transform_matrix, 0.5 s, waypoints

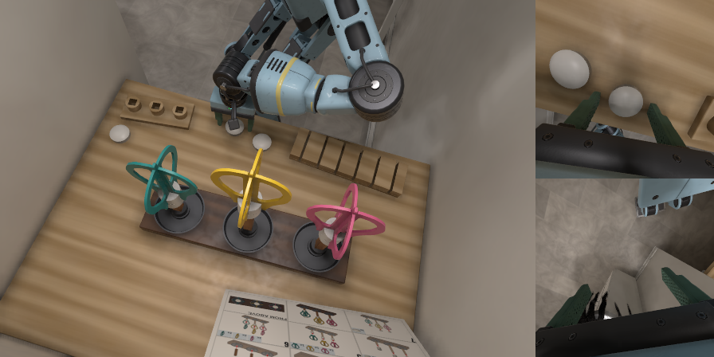R 255 -337 399, 0 0 -100, 0 100 0, 110. L 304 363 22, 0 1 -100, 80 -60 0, 74. Base. Camera 489 826 834, -22 -32 -92, -90 43 7
right matrix: -1.000 0.001 0.000 0.255 0.001 1.000 0.000 -0.337 0.000 0.000 -1.000 0.399; gripper: 0.110
left matrix: 0.604 0.797 0.002 0.304 0.797 -0.604 0.005 0.363 0.005 -0.002 -1.000 0.022; gripper: 0.074
base: 0.000 0.000 0.000

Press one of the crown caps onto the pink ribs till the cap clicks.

right matrix: -1.000 0.001 0.000 0.255 0.001 1.000 0.000 -0.338 0.000 0.000 -1.000 0.399
left matrix: 0.605 0.796 0.010 0.304 0.796 -0.605 0.013 0.364 0.017 0.000 -1.000 0.014; gripper: 0.034
